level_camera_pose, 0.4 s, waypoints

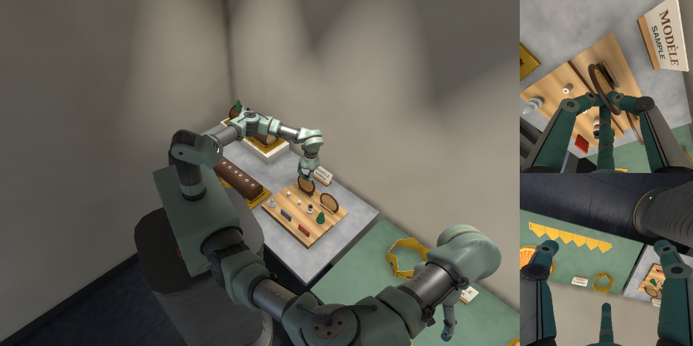R 360 726 265, 0 100 0, -45 0 89, 142, tips 0 -82 147, 71 41 147, -71 41 147. L 216 1073 970, 0 100 0, 75 0 67, 3, tips 0 10 146, 5 -7 144, -8 -7 143. Base. Camera 1193, -1 73 68, 100 1 0
R590681316500600500455500589142t500500500i500500500m500500500 L554768493500600500575500567003t500500500i500500500m500500500 B500500500

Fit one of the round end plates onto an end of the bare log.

L522751506500600501542499591000t500486492i490512492m508508494
